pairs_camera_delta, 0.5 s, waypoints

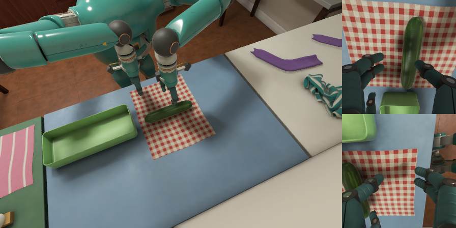R -139 -116 694, 5 51 86, -37 -79 49, 57, tips 0 -37 145, 12 36 146, -12 36 146. L -4 -76 653, 5 50 87, 37 80 -48, 57, tips 0 38 146, 12 -35 147, -12 -36 147. Base. Camera 1400, -4 -49 -87

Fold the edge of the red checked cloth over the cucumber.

R: position x=+8 y=+14 z=+24 grip=+1 thumb thumb_x=+0 thumb_y=+0 thumb_z=+0 index index_x=+0 index_y=+0 index_z=+0 middle middle_x=+0 middle_y=+0 middle_z=+0 | L: position x=+22 y=-72 z=+81 rotation rx=-0.9 ry=+0.5 rz=-0.2 grip=+2 thumb thumb_x=+0 thumb_y=+1 thumb_z=+0 index index_x=+0 index_y=-2 index_z=+0 middle middle_x=+0 middle_y=-2 middle_z=+0 | base forward=+0 left=+0 turn_left=+0.0
